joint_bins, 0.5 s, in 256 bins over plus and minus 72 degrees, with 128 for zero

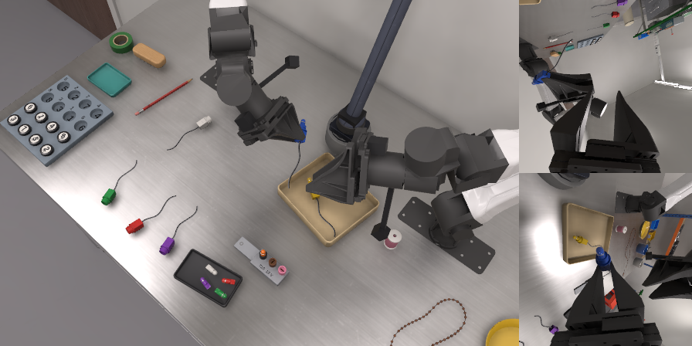R joints 46 -22 127 39 58 43, 163 -28 965, -3 73 -68, -23 66 72, 15. L joints 38 -51 146 9 63 -38, 252 81 1020, 40 -89 -21, 82 25 51, 40. Camera 612 280 1739, -37 -34 -86, -66 75 -1

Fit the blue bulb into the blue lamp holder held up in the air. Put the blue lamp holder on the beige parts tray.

152 145 118 130 154 112 35 117 140 109 163 141 130 135
